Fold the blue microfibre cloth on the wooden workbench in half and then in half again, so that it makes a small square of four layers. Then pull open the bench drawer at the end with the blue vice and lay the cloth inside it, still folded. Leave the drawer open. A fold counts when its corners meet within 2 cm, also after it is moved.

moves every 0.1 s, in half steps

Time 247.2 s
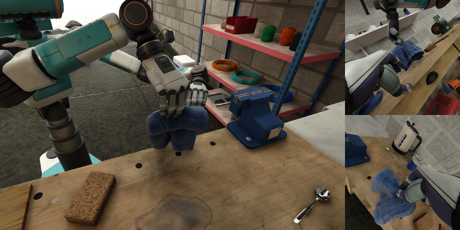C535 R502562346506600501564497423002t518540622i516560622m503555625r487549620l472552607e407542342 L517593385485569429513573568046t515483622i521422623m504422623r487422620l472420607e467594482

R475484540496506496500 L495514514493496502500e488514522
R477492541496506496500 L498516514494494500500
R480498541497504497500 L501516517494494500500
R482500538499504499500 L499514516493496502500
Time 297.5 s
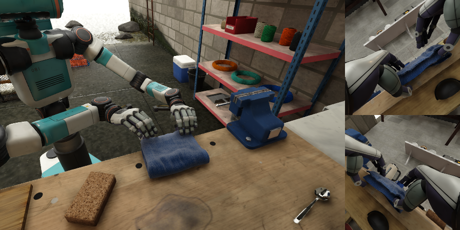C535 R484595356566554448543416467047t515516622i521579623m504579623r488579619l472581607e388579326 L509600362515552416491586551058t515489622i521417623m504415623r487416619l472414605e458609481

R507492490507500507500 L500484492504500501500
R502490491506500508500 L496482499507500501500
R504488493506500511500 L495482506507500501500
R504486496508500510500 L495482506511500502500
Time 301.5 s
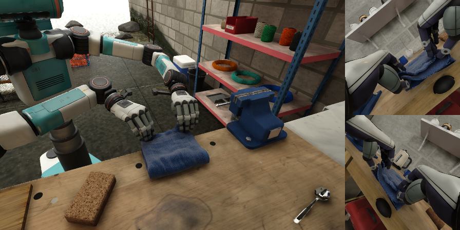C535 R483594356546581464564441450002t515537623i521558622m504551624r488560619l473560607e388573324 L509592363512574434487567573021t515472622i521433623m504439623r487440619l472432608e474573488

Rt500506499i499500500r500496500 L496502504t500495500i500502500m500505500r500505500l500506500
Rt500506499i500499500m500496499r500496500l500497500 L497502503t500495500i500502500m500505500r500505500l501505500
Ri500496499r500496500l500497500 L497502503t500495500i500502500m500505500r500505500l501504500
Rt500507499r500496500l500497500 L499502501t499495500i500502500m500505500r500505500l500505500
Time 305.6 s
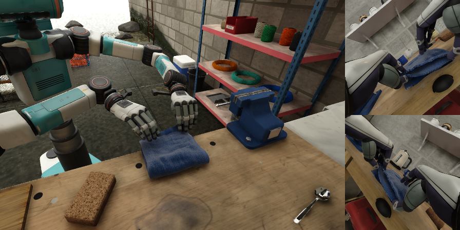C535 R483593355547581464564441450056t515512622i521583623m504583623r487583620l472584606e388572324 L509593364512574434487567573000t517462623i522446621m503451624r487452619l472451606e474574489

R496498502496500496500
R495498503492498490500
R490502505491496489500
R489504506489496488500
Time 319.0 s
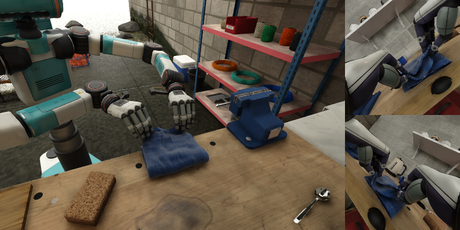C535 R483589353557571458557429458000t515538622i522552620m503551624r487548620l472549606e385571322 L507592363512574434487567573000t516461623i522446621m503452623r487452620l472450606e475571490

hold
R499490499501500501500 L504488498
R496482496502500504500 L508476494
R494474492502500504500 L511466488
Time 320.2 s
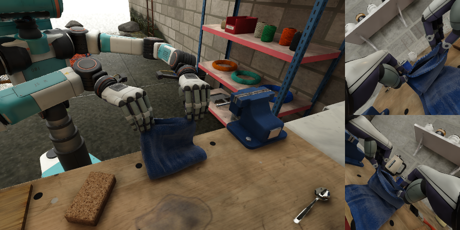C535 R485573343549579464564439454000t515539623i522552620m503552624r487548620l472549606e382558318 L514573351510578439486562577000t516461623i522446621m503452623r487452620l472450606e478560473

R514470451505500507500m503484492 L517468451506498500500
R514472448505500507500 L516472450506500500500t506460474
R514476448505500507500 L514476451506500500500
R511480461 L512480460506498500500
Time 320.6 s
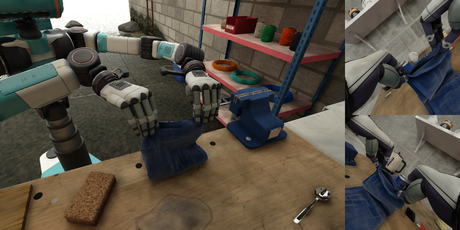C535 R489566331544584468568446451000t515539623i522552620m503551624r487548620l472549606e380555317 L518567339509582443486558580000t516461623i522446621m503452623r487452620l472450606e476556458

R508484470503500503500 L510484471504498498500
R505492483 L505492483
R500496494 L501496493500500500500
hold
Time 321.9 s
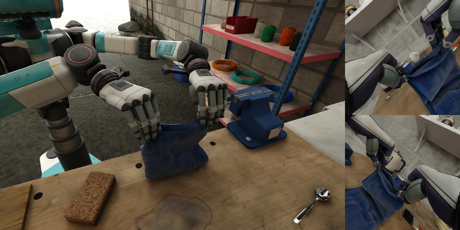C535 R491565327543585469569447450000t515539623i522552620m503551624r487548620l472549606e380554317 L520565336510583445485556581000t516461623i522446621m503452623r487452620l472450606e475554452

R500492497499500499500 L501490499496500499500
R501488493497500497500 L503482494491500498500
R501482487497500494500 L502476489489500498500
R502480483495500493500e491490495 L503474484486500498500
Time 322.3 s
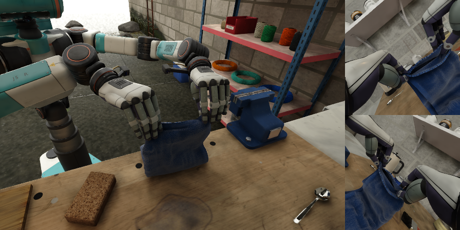C535 R491562324545583467567444451000t515539623i522552620m503551624r487548620l472549606e380553316 L520561333511579439486562577000t516461623i522446621m503452623r487452620l472450606e475555451

R503482479 L506476478489500498500
R504486477 L507478477491500498500
R506490476 L507482477
R507494480 L508492483496498499500
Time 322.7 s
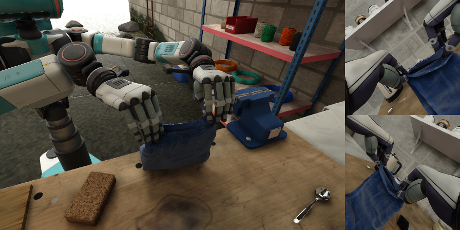C535 R493559319546582466566443452000t515539623i522552620m503551625r487548620l472549606e378552316 L522557328511575435487566574000t516461623i522446621m503452623r487452620l472450606e473555444

R504496490 L505494491
hold
hold
hold
L497498500
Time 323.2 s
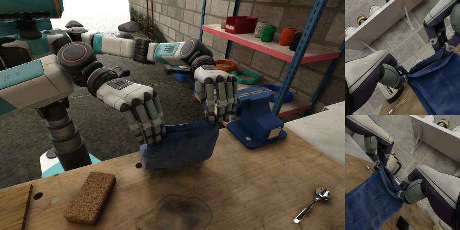C535 R493559318546582466566443452000t515539623i522552620m503551625r487548620l472549606e379552316 L522556327512574434487567573000t516461623i522446621m503452623r487452620l472450606e472556443

hold
hold
hold
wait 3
R496508510 L496508510
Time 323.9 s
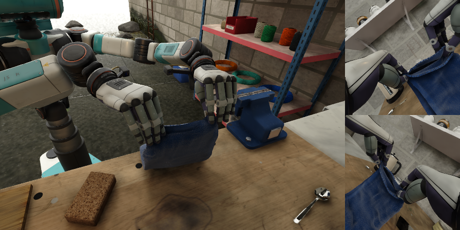C535 R493559318546582466566443452000t515539623i522552620m503551625r487548620l472549606e379552316 L522556327512574434487567573000t516461623i522446621m503452623r487452620l472450606e472556443

R493518523 L493520523503500500500
R489528536 L490532534504500501500e515510549
R485532543499500499500 L488540540504500501500e516512557
R484536545497500497500 L485544543e514520559
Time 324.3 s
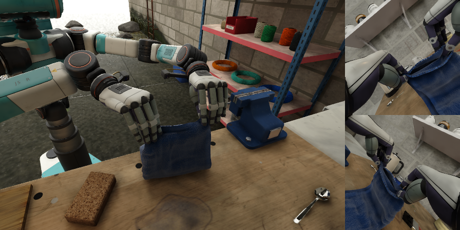C535 R490566327547581465566442452000t515539623i522552620m503551625r487548620l472549606e379555316 L520564335512576436487565575000t516461623i522446621m503452623r487452620l472450606e475558453

R484536545497500494500 L485546546e512528559
R483538546495500493500 L485544546497500500500e507530561
R483536546494500492500 L485544546496500499500e504530558
R484534545494500492500 L485542543496502499500e501528552
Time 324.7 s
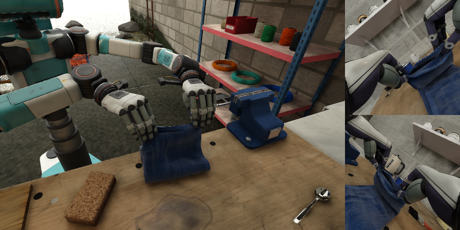C535 R487574336551577462562436455000t515539623i522552620m503551625r487548620l472549606e379561317 L517574345512575434487567573000t516461623i522446621m503452623r487452620l472450606e477564466

R487534542494500492500 L488538540496502502500
R486534539494500492500 L491536537497500500500
R486534539495500493500 L489534536496500499500
R486528536495500493500e510518509 L486532536496500499500
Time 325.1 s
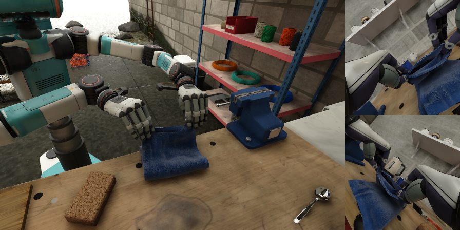C535 R485582345556572459558431457000t515539623i522552620m503551625r487548620l472549606e381567319 L514582353512572432488569571000t516460623i522446621m503452623r487452620l472450606e476570477

R489526533494500495500 L490532532497500500500
R490524526496500496500 L493528526497500500500
R490522523498500496500 L491522525
R491518522498500496500i497477488 L491518522497500500500
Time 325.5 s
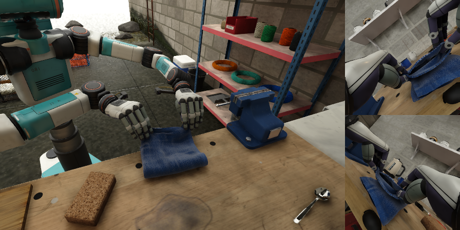C535 R483587351559569457556428459000t515539623i522552620m503552625r487548620l472549606e383571321 L512587359513571431488570570000t516460623i522446621m503452623r487452620l472450606e475575483

R493514520 L494516519
R495508512 L496510510
R496502504 L500500506
L500498503
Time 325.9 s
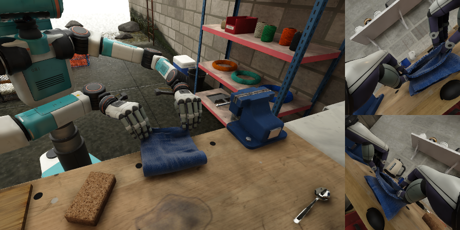C535 R482589353559568457555427459000t515539623i522553620m503552625r487548620l472549606e384573322 L512589361512571430488571569000t516460623i522446621m503452623r487452620l472450606e474577486

hold
R500498500499500499500 L499500501
R500502503 L499504504499500499500
R499508507497500497500 L499510507496500499500
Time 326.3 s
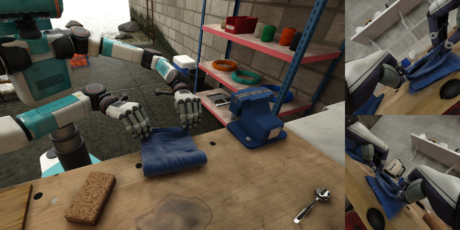C535 R482589354559568456555426460000t515539623i522552620m503552625r487548620l472549606e384574322 L512590361513570430488572569000t516460623i522446621m503452623r487452620l472450606e473578486

R499512510497500497500 L498514509496500499500
R498514511497500497500 L496512510496500499500
R496512510497500494500 L496512510496500499500
R498510509 L498512509496500499500
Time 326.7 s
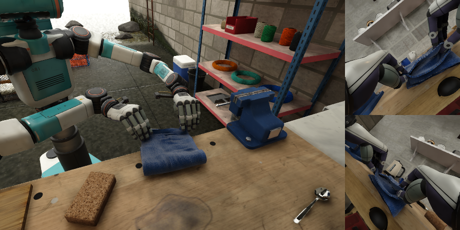C535 R482592355561565455553424462000t515539623i522552620m503552625r487548620l472549606e385576323 L511593363513568428488574567000t516460623i522446621m503452623r487452620l472450606e471584488

R499506504499500499500 L499506504
hold
hold
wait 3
L499498499
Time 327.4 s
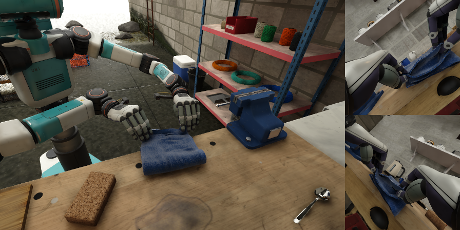C535 R482593356562564455552423462000t515539623i522552620m503552625r487548620l472549606e385577324 L511594364513567427488574566000t516460623i522446621m503452623r487452620l472450606e470586488

R500498497e500492497 L497498497
L497498497
hold
L499500499499502501500
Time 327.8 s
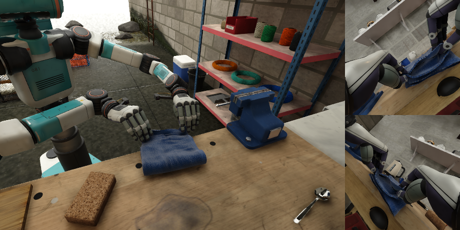C535 R482593355561564455552424462000t515539623i522552620m503552625r487548620l472549606e385576324 L511594363513567427489574566000t516460623i522446621m503452623r487452620l472450606e471585488

L497498500
R500498500
hold
R499498501
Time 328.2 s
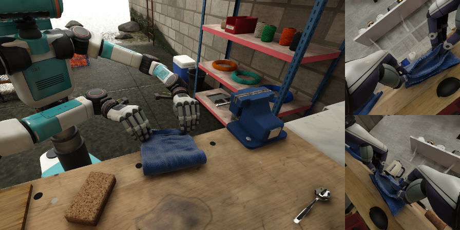C535 R482593355562564455552423462000t515539623i522552620m503552625r487548620l472549606e385576323 L511593363512567426489575566000t516460623i522446621m503452623r487452620l472450606e470586488

hold
hold
hold
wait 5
R499498499
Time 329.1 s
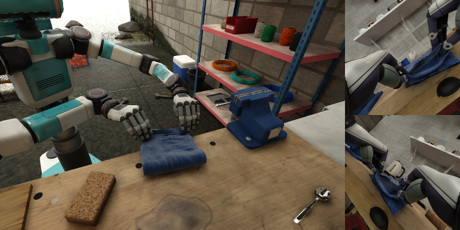C535 R482593356562564455552423462000t515539623i522552620m503552625r487548620l472549606e385576324 L511594363512567426488575566000t516460623i522446621m503452623r487452620l472450606e470586488

hold
hold
Rt506539475i497478489m503485492l500501501 L500498497t505461475i497522489m502511493
R501498499t503525486i498490495m502496496r499507501l498508502 L500498494t503476486i498511495m501500497r500493501l498492502
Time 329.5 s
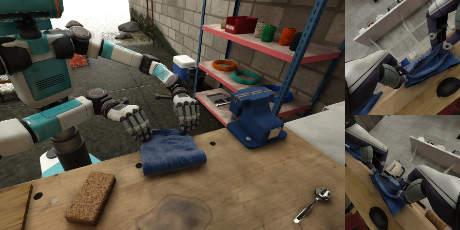C535 R482593355562564455552424462000t515539623i522552620m502552625r487548620l472550606e385576323 L511594363512567426489575566000t516460623i522445621m503452623r487452620l472450606e471586487

R503496497t501498497i499511502m501512500r499521501l498519502 L498496496t500503497i499491501m500485500r499479501l497482502
R501494499t500479500i500524503m501521499r498529500l500527501 L498494496t499522500i499478502m500476501r498472500l500473501
R503494497t501475500i500525502m501524498r501522499 L500496497t499527500i500478501m501471501r500480499l502478499
Ri500519500m501517498 L498496496i500482500m501482499r502491499l502487499
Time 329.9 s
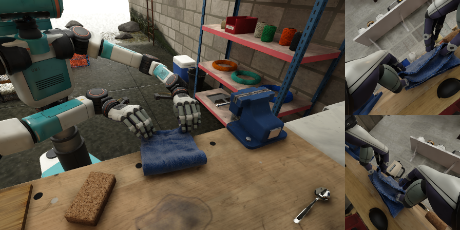C535 R483592355562564455552424462030t515526622i521572623m504570624r486574620l471574608e385576324 L511593362512567427488575566031t516474622i521427623m504430624r486427620l471426608e470586487

R500498500t500491500i500507500r502505499l501506499 L499494499t499509500i500494500m500491499r502494499l501494499
Ri500501500 L499496501m500498499
R499502504 L500496506
R499504507 L499496507t500499500i500501500
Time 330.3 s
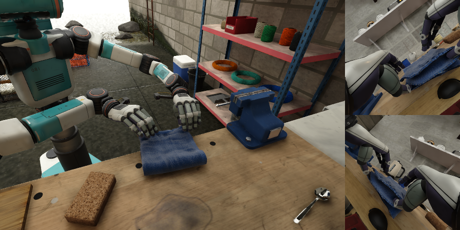C535 R483592355562564455552423462047t515516622i521579623m504578622r488579619l472580607e386576324 L511592362512567426489575566047t515484622i521421623m504421623r488421620l472420607e471585487

R498504509i500499500 L498496511
R496502507 L499496513500502500500
R495502509 L499496513500504500500
R493502510 L501498511500504500500e499500507
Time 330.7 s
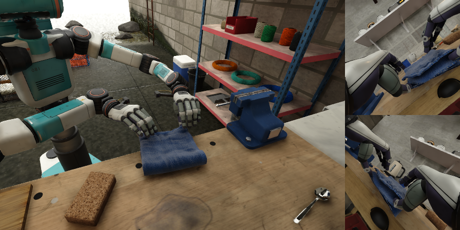C535 R482593356562564455552423462046t515517622i521578623m504578622r488579619l472580607e386577324 L511592364512567426489575566046t515483622i521422623m504421622r488421619l472420607e470586489

R493500510 L504496514500504500500e500498508
R491498510 L507494517500504500500e497504506
R488498511 L509496517e496508504
R486498509 L512494516500504500500
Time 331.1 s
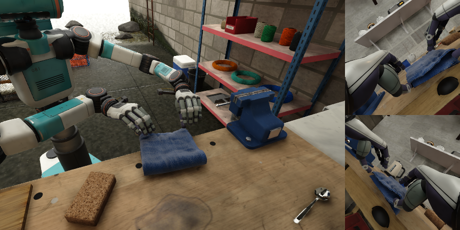C535 R481593359562564455552423462046t515517622i521578623m504578622r488579619l472580607e386577325 L512591367509567426491575566046t515483622i521422623m504421622r488421619l472420607e470587490

R485500508 L514496515
R485500505 L515500513500504500500
R489498503 L508500510
L502498504
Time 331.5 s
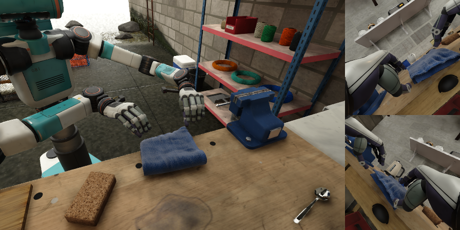C535 R477593360562564455552424462046t515517622i521578623m504578622r488579619l472580607e385578324 L514591370507567426493574566046t515483622i521422623m504421622r488421619l472420607e469588490

R499498499e501492499
R500500500
hold
hold
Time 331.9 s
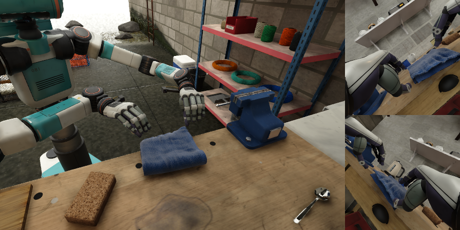C535 R477593360562564455552423462046t515517622i521578623m504578622r488579619l472580607e386577324 L515591371507567426493575566046t515483622i521422623m504421622r488421619l472420607e469588490

R500498500
hold
hold
L497500500496500499500t500502500i500498500m500498500r500498500l500498499
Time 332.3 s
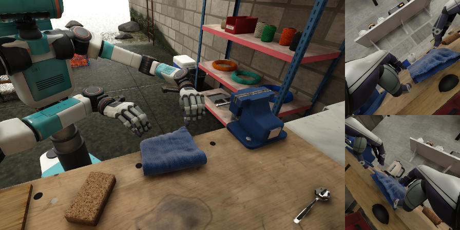C535 R478593360562564455552423462046t515517622i521578623m504578622r488579619l472580607e386577324 L515591371507566426493575566046t515483622i521422623m504421622r488421619l472420607e469588490

L494504500489498498500t500506500i500494500m500495500r500494500l500495499
L492508503481496497500l500495499
L490510505474496496500
L490514505467496495500
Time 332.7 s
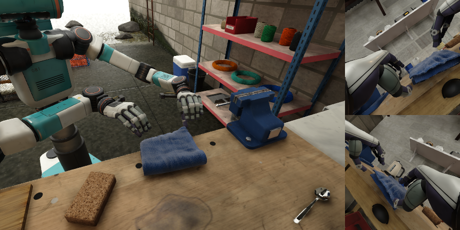C535 R477593360562564455552423462046t515517622i521578623m504578622r488579619l472580607e386577324 L513592371511553416494585553057t515489622i521416623m504417622r488415619l472415606e464598489

L489516503466494493500
L490516505467494495500
L490514505467494495500
L492514503466494496500
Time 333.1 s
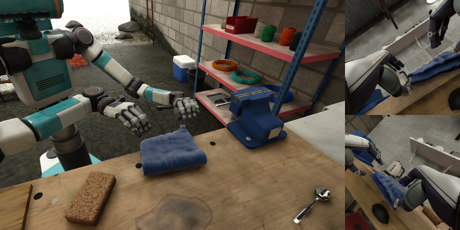C535 R478593360562564455552424462046t515517622i521578623m504578622r488579619l472580607e386577324 L512595372517529406496596529058t515489622i521416623m504417622r488415619l472415605e450617480

L490512502467494495500
R499498501 L490510499467494495500
L493514496467494495500
R500500497 L488518489467494492500e454518420
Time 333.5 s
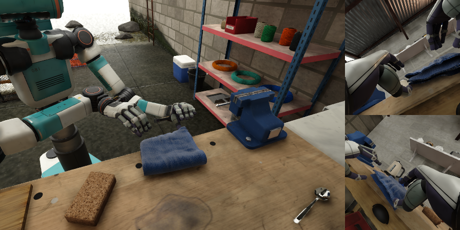C535 R478593360562564455552424462046t515517622i521578623m504578622r488579619l472580607e386577324 L510597372522503403499600503058t515489622i521416623m504417622r488415619l472415605e437626466

L485518484467494492500
L488516481468494493500
R500500500 L491512481473494494500
L493506481483496495500
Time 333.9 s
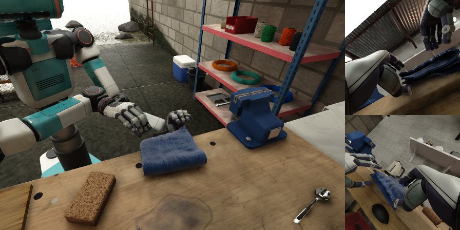C535 R478593360562564455552423462046t515517622i521578623m504578622r488579619l472580607e386577324 L508600368526480406505598481058t515489622i521416623m504417622r488415619l472415605e431626450

R499498501 L496498483490498496500
L499494486
L501492484
hold
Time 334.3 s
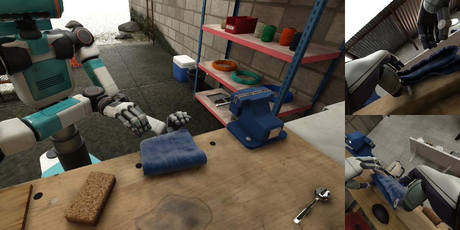C535 R477593360562564455552423462046t515517622i521578623m504578622r488579619l472580607e386577324 L508599364527477406506597478057t515489622i521416623m504417622r488415619l472415605e432624445

L500498497
R500500500
hold
Lt500499500i500503500m500501500r500502500l500502500
L500500500t500496500i500506500m500505500r500505500l501505501
L499502501i500506500l500503501
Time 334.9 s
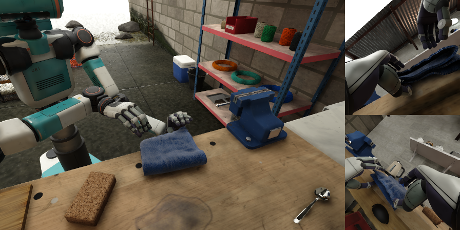C535 R478593360562564455552423462046t515517622i521578623m504578622r488579619l472580607e386577324 L508599364527478406506597479055t515488622i521418623m504418622r488417619l472417606e432624445

L499502501500500500500t500496500i500506500m500504500r500505500l500499500
L499502499501500501500i500505500m500504500r500505500l500501500
L500502497t500498500i500505500m500504500r500505500l500503501
L500504500503500500500t500498500i500504500m500504500r500505500
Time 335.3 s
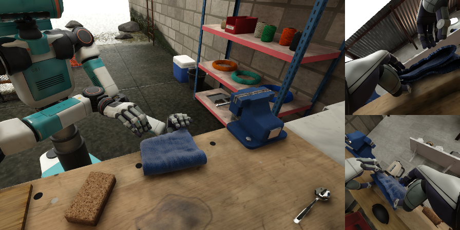C535 R478593360562564455552423462046t515517622i521578623m504578622r488579619l472580607e386577324 L508600364527478406505598479044t515484622i521425623m504423622r488423620l472419606e432624445

L500502500t500497500i500504500m500504500r500505500l500501500
L500502500501500501500t500497500i500504500m500504500r500505500l500503501
L499502499501500501500t500497500i500504500m500504500r500505500l500505501
L499500499503500500500t500496500i500504500m500504500r500505500
